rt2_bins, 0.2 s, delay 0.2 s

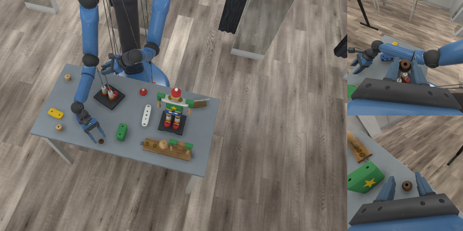R 716 -328 58, 74 37 -56, 44 -90 0, 54. L 434 -213 342, -19 -81 -56, -97 23 0, 32. Base. Camera 1409 -130 1637, -42 16 -89, 25 97 5

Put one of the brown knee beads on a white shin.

0 128 128 128 128 128 128 107 128 128 127 128 128 128 255 128 128 128
